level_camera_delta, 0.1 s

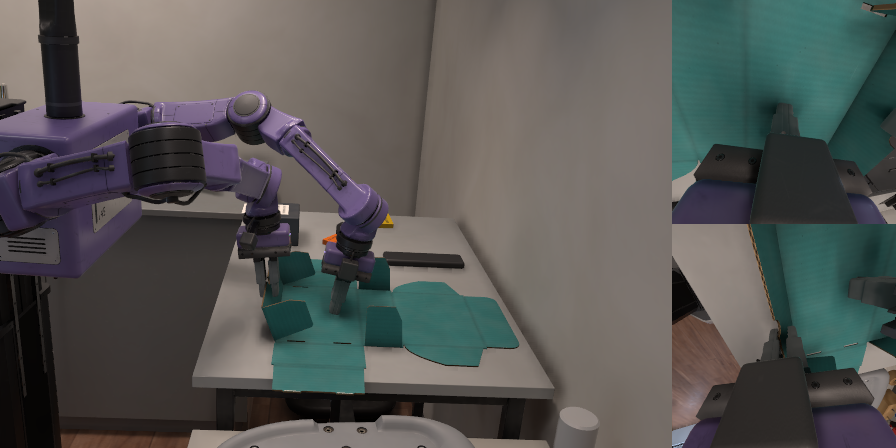R -97 542 1161, 12 99 1, 99 -12 1, 12. L 32 588 1193, -20 98 0, -98 -20 -1, 0. Base. Camera 603, 2 33 94, 100 -6 0

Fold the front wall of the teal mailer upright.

R515495500499500513488 L498505500500500501500 B500500500
